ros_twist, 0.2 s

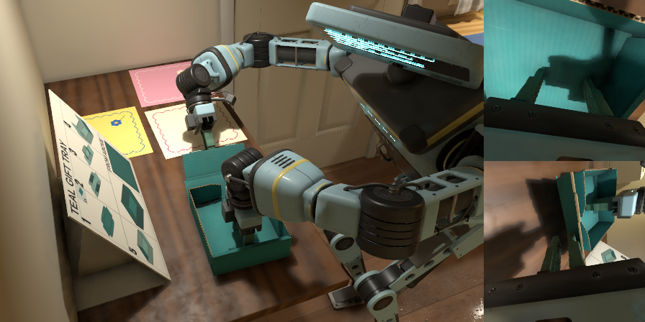R 559 -143 72, -3 78 -62, -3 62 78, 13. L 550 96 15, 0 0 -100, -3 100 0, 64. Base. Camera 768 739 823, -24 -72 -65, -95 30 2

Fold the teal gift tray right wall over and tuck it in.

right_twist: {linear: {x: -0.002, y: 0.084, z: 0.056}, angular: {x: -0.11, y: 0.01, z: 0.00}}
right_gripper: {position: 0.013}
left_twist: {linear: {x: 0.000, y: 0.000, z: 0.000}, angular: {x: 0.00, y: 0.00, z: 0.00}}
left_gripper: {position: 0.064}
cmd_vel: {linear: {x: 0.000, y: 0.000}, angular: {z: 0.00}}
